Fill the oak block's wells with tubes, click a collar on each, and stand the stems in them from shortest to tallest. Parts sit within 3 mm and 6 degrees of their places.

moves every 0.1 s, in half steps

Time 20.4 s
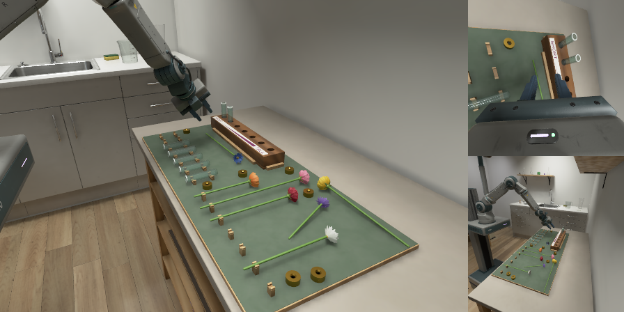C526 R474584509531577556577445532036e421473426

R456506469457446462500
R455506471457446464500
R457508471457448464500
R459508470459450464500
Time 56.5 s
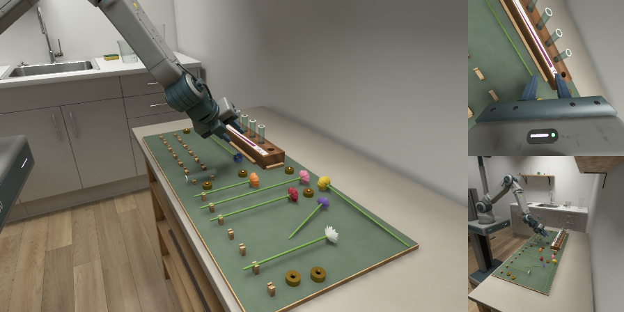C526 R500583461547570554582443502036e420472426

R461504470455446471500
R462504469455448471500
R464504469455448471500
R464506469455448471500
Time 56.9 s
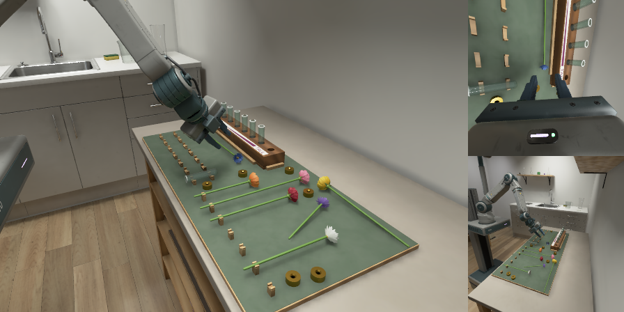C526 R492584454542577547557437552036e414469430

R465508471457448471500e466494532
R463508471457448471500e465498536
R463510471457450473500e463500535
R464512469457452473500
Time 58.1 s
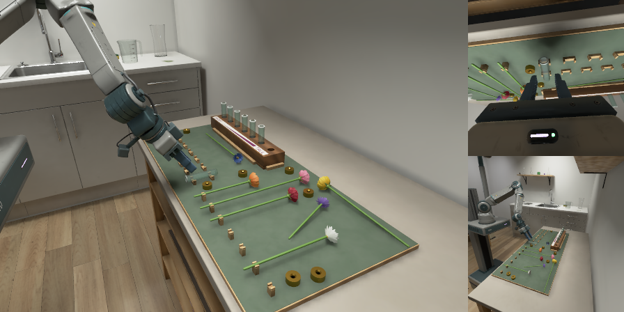C526 R471595437551582525456500590036e392483458

hold
R500500500500500500500
hold
hold
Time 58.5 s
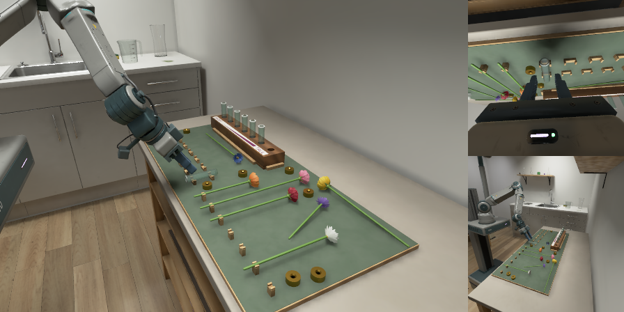C526 R471595437551582525456500590036e392484459

hold
hold
R509514504
R518530508
R523536509
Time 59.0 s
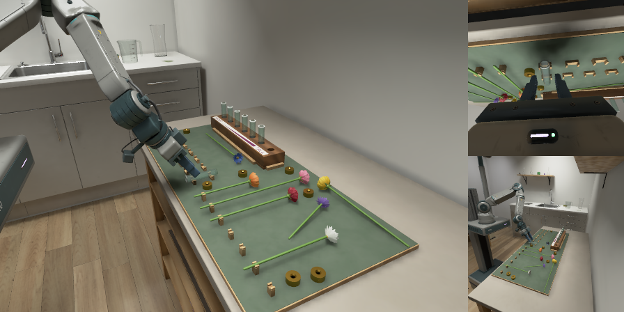C526 R473598437551582525456500590036e394487460

R521530510
R514522507
R509514504
R504506501
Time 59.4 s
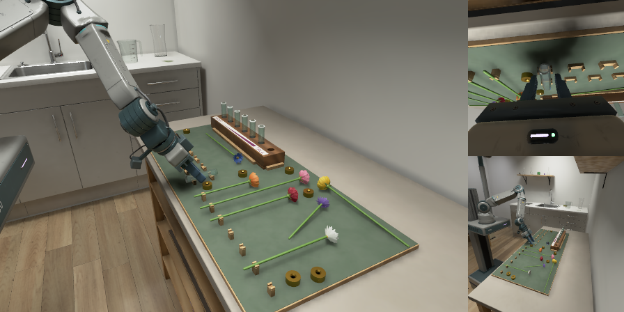C526 R477604439551582525456500590036e397492461

R502502500
R500500500
hold
R500500500500500500478
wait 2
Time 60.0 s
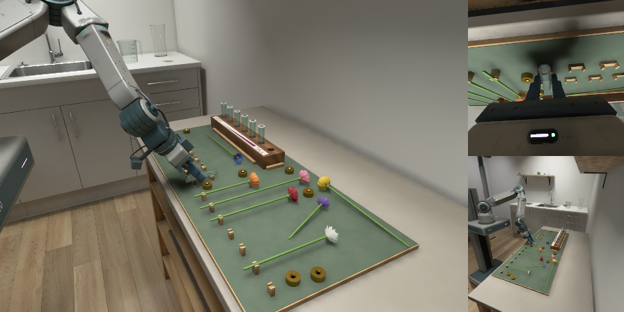C526 R477604439551582525456500590019e397492461

hold
R500496500
R500486500502502502494
R502474500507508503500
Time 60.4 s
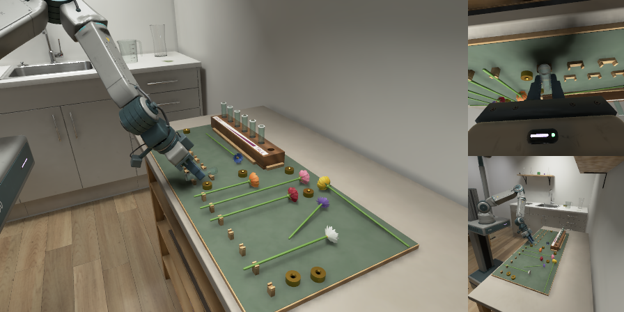C526 R477602439551582525457498590019e397491460

R511462504518522508500
R521454512530536516500
R535452517542546521500
R541456519548552524500e543442427
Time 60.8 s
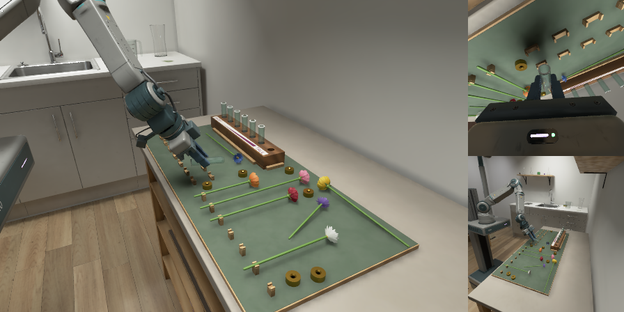C526 R482592442549581531486472595019e402478449

R544462523553556525500e541458434
R544468525553558525500
R544474523553558525500
R544476521553558525500
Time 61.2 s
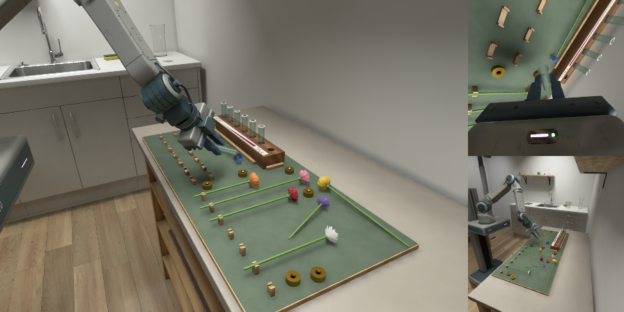C526 R492586447550576541533440573019e410471436

R542478521553558525500
R542480521553558527500
R542484521553558527500
R544484523553560525500
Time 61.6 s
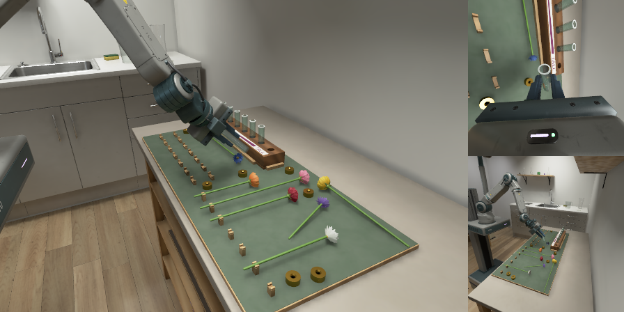C526 R501582452555569546568430523019e417469427

R544486523553560525500
R544486523555558525500
R546488523555558525500
R546490524553560527500
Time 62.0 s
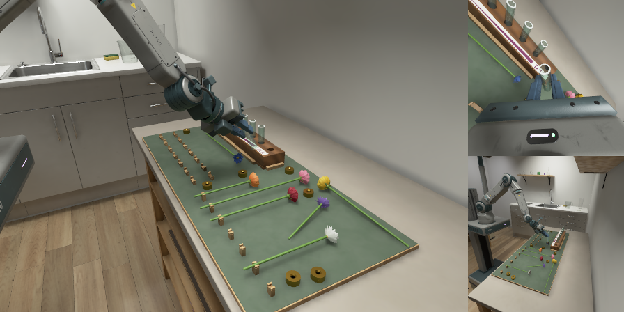C526 R511580457564562546577447464019e422471422

R549492526553560527500
R553494527553558525500
R558500528550556524500
R556504531548552522500
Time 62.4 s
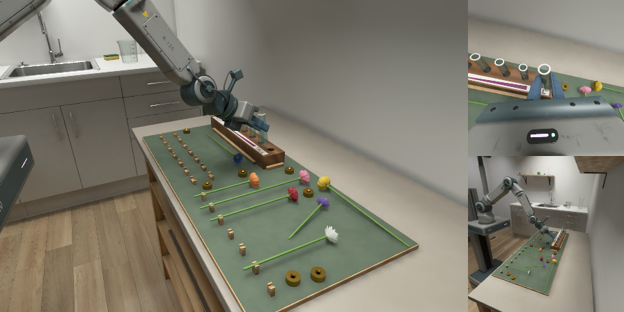C526 R523579463571558539558484420019e426476422

R542514523536540516500
R525518513523524511500
R510512506510512506500
R502504500502504502500
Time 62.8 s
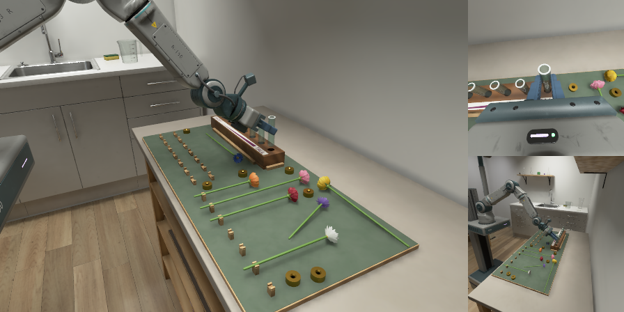C526 R528582466573558536544500410019e429482424

hold
hold
hold
hold
R500506500
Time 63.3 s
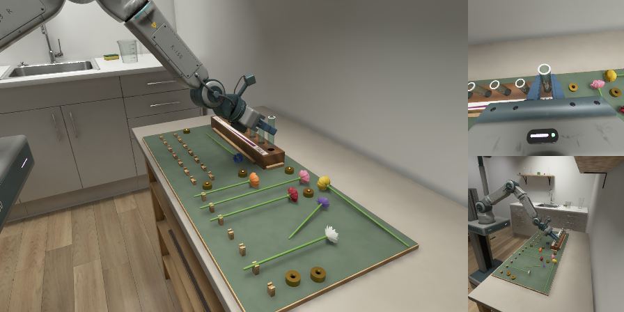C526 R528582466573558536544500410019e429482424

R500516500
R500526500
R500532500
R500536500e509526512
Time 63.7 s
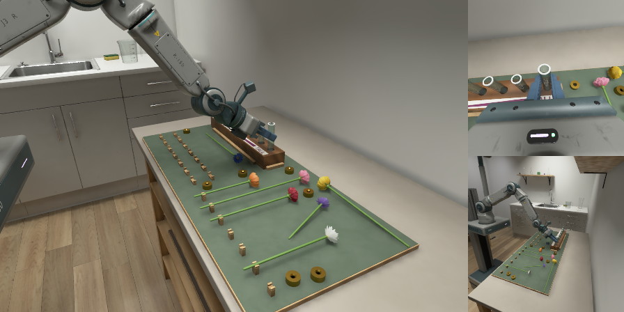C526 R528588466573558536544500410019e431486425

R500536500e507528515
R500526500
R500518500
hold
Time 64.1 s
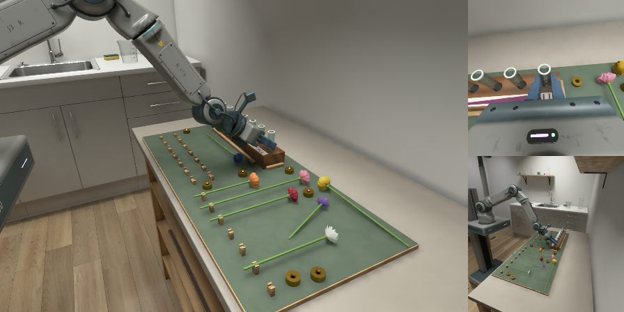C526 R528593466573558536544500410019e432490427

R500502500
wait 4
R500500498
hold
hold
hold
R500500500500500500517
hold
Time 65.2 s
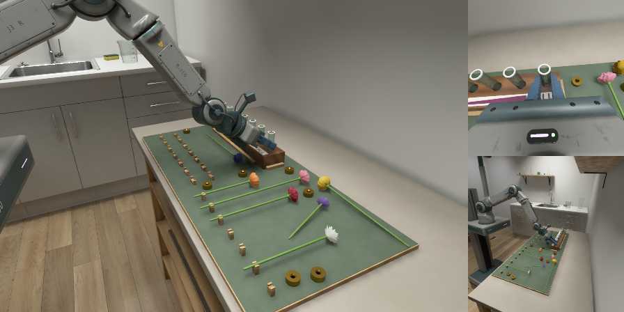C526 R528594466573558536544500410030e432490427

hold
hold
R496496499
R487486495
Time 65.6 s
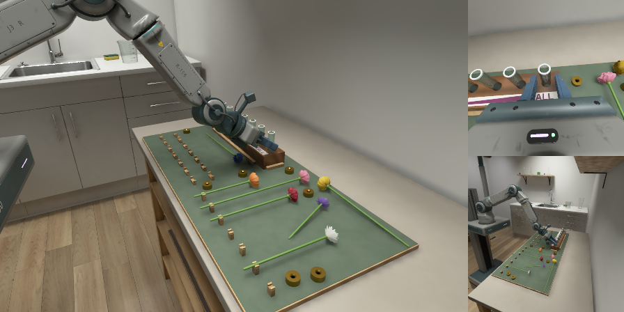C526 R528593466573558536544500410036e432490427

R475472481
R460456460499502504500
R455456428498506509500
R459464399497508513500
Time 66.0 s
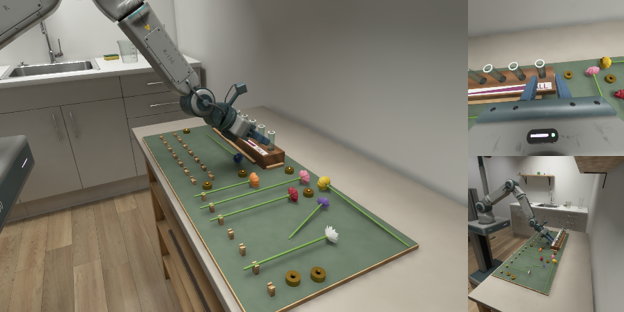C526 R521586460572559535543500410036e428478422

R466478376496510517500
R474486364497512521500
R478492364495514522500
R482496365493516524500
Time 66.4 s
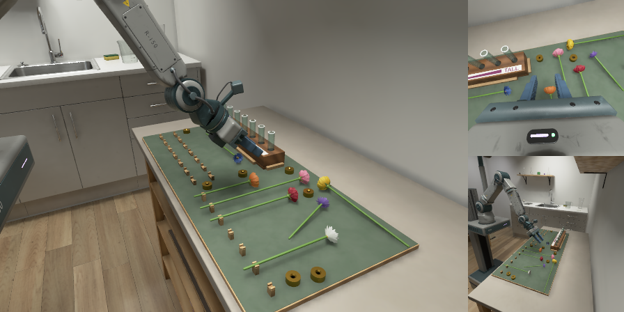C526 R514582430566571526534503406036e426467403

R483502369493516524500
R485504368495516524500
R485504370495514524500
R488506372495514526500
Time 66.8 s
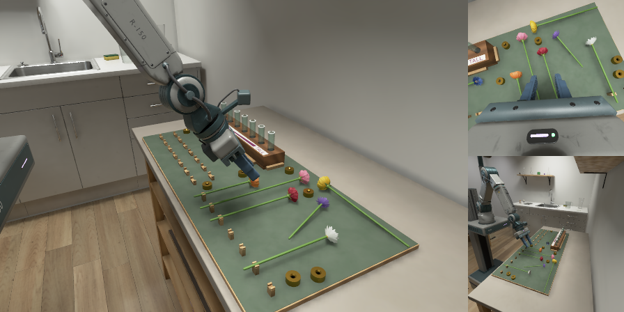C526 R510582402555582516522504403036e426463381

R488510372495516524500
R487512370493516524500
R487516370493514524500
R489518367495514522500
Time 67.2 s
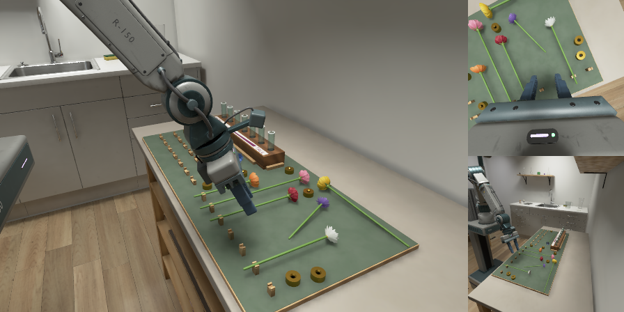C526 R508584374540591506510502401036e425466360

R489526369496512519500
R491532375496510517500
R492536401497508513500
R494534438498506509500
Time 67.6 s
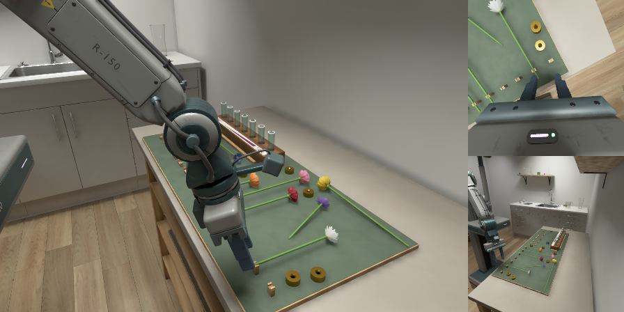C526 R506591348529596501502501400036e425473346

R497524470e508520480
Re504510489
R500502498
hold
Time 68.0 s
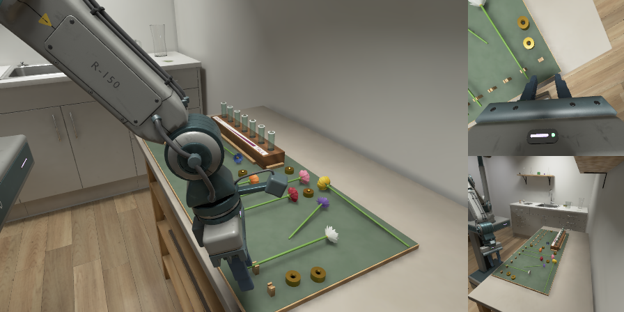C526 R505594344527596501501500400036e426476343

hold
hold
B501500500
B509500500
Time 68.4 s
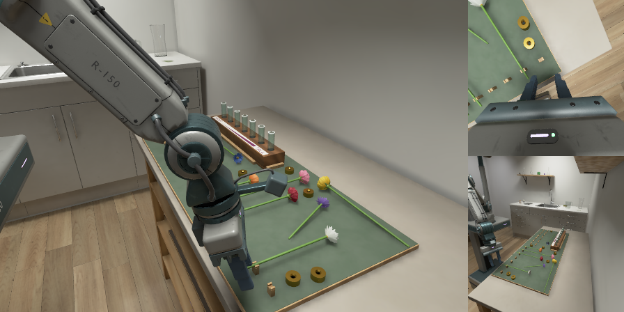C526 R505594344527596500501500400036e426476343

B524500500
B539500500
B549500499
B553500499
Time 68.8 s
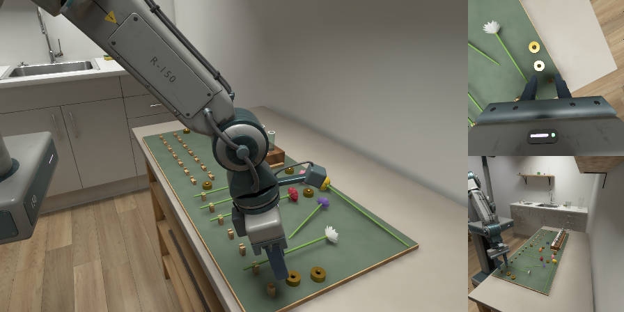C526 R522594350527596501501500400036e440476348

B550500499
B540500500
B525500500
hold
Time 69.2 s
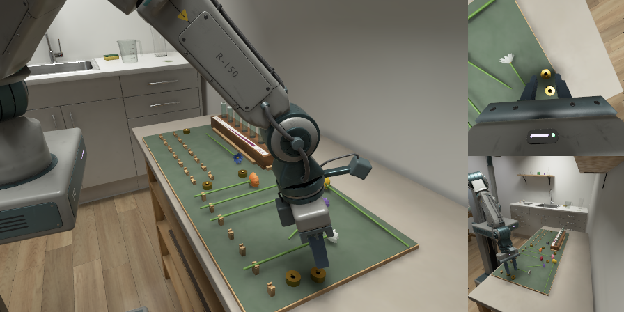C526 R536594355527596500501500400036e456476354

hold
hold
hold
hold
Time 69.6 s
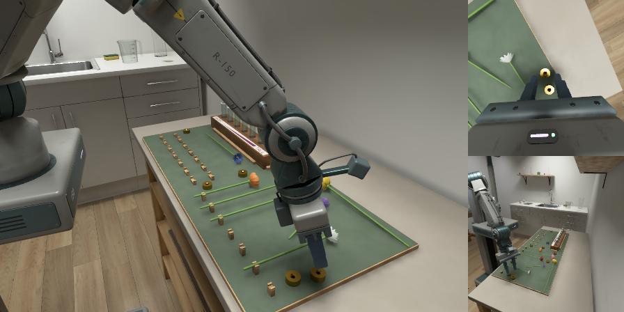C526 R536594354527596500501500400036e456476354

hold
R502520502500500500506
R507540505
R509548504
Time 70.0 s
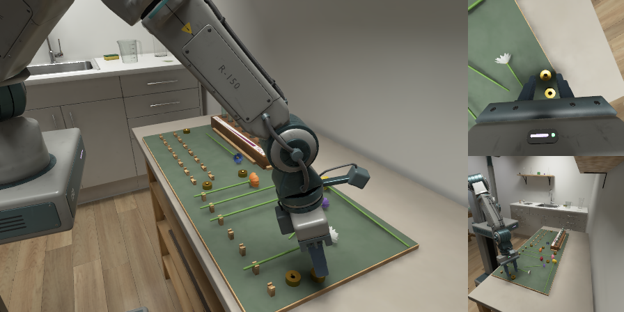C526 R537600355527596500501500400042e458478354

R507544503
R504532499
R504520499
hold
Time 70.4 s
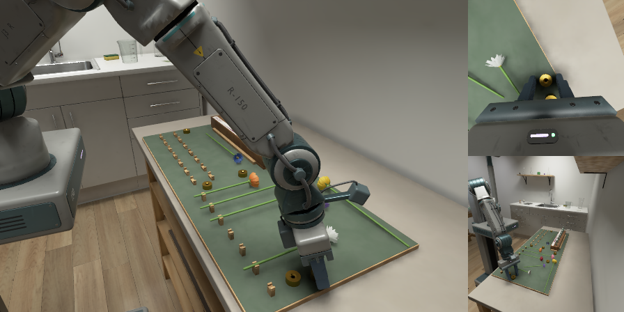C526 R537606355527596501501500400042e462483354

hold
R500500500
hold
R500500500500500500460
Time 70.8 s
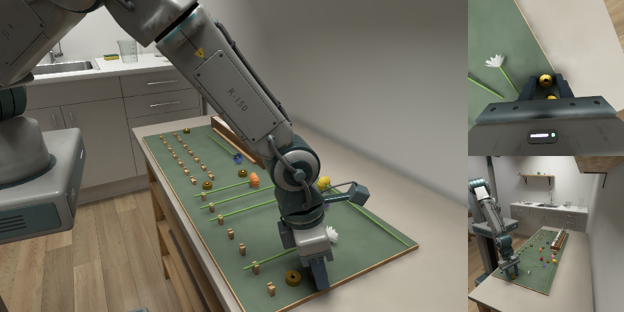C526 R537606355527596500501500400042e462484354

R500500500500500500460
R500500500500500500464
hold
R500498500
R498486502
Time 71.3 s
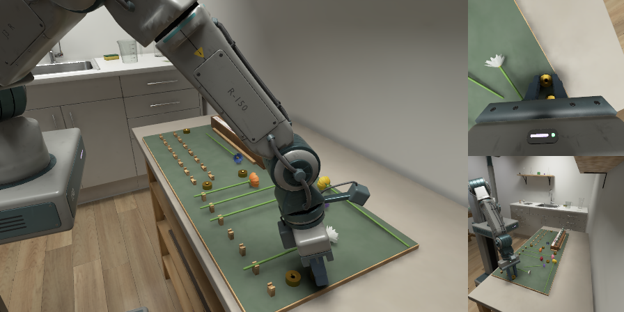C526 R537606355527596500501500400025e462484354

R497470507500498500500
R496448530500496500500
R495434559502494502500
R494432592504490501500
